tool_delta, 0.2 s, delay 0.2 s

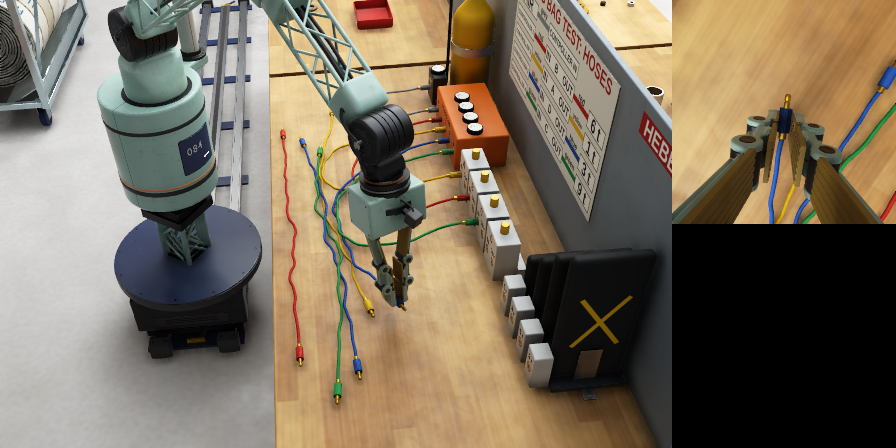R 69 1026 997, 7 99 -13, -87 0 -49, 13. Base. Camera 1895, -3 65 76, 100 4 0

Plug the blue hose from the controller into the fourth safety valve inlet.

R480448479505499466487 B500500500
